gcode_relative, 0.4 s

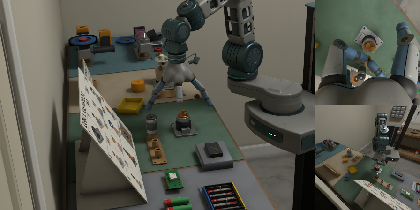R 422 -98 97, 0 0 -100, 45 89 0, 4, tips 0 -11 128, 102 0 153, 0 12 127, -103 0 154. Base. Camera 1201 1320 838, -40 -82 -41, -88 46 -6

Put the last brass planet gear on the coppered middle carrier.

G91 G1 X-1.4 Y-2.2 Z-22.9 A0.0 B0.0 C0.0 S0.0
